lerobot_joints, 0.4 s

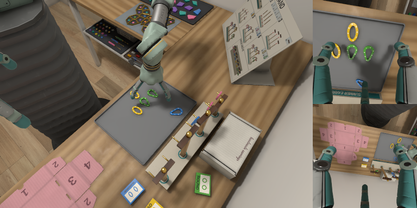R joints 106 10 -84 92 -116 122 132, 452 23 436, 0 0 -100, 0 100 0, 142, tips 0 -82 147, 71 41 147, -71 41 147. L joints 27 68 -56 113 91 -91 36, 328 380 59, -7 -4 -100, -84 54 4, 142, tips 0 83 146, 73 -42 146, -73 -42 146. Torso joints 495. Base. Camera 742 191 690, -46 23 -86, 50 87 -3
{"right_j1.pos": 106.2, "right_j2.pos": 9.7, "right_j3.pos": -83.7, "right_j4.pos": 91.6, "right_j5.pos": -115.7, "right_j6.pos": 121.8, "right_j7.pos": 132.0, "right_grip.pos": 100, "right_thumb_x.pos": 0.0, "right_thumb_y.pos": -81.8, "right_thumb_z.pos": 146.7, "right_index_x.pos": 70.7, "right_index_y.pos": 40.8, "right_index_z.pos": 146.7, "right_middle_x.pos": -70.7, "right_middle_y.pos": 40.8, "right_middle_z.pos": 146.7, "left_j1.pos": 27.3, "left_j2.pos": 67.9, "left_j3.pos": -56.4, "left_j4.pos": 113.1, "left_j5.pos": 91.4, "left_j6.pos": -90.6, "left_j7.pos": 35.6, "left_grip.pos": 100, "left_thumb_x.pos": 0.0, "left_thumb_y.pos": 83.1, "left_thumb_z.pos": 146.0, "left_index_x.pos": 72.5, "left_index_y.pos": -41.7, "left_index_z.pos": 145.7, "left_middle_x.pos": -72.8, "left_middle_y.pos": -41.7, "left_middle_z.pos": 145.7, "t1.pos": 495.2, "forward.pos": 0.0, "left.pos": 0.0, "turn_left.pos": 0.0}

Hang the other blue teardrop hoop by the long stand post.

{"right_j1.pos": 106.2, "right_j2.pos": 9.7, "right_j3.pos": -83.7, "right_j4.pos": 91.5, "right_j5.pos": -115.7, "right_j6.pos": 121.8, "right_j7.pos": 131.9, "right_grip.pos": 100, "right_thumb_x.pos": 0.0, "right_thumb_y.pos": -81.8, "right_thumb_z.pos": 146.7, "right_index_x.pos": 70.7, "right_index_y.pos": 40.8, "right_index_z.pos": 146.8, "right_middle_x.pos": -70.7, "right_middle_y.pos": 40.8, "right_middle_z.pos": 146.8, "left_j1.pos": 28.6, "left_j2.pos": 67.1, "left_j3.pos": -56.1, "left_j4.pos": 110.7, "left_j5.pos": 92.1, "left_j6.pos": -91.2, "left_j7.pos": 38.5, "left_grip.pos": 92, "left_thumb_x.pos": 0.0, "left_thumb_y.pos": 70.0, "left_thumb_z.pos": 146.5, "left_index_x.pos": 60.4, "left_index_y.pos": -35.0, "left_index_z.pos": 146.4, "left_middle_x.pos": -60.6, "left_middle_y.pos": -35.0, "left_middle_z.pos": 146.5, "t1.pos": 495.2, "forward.pos": 0.1, "left.pos": -0.1, "turn_left.pos": 0.0}
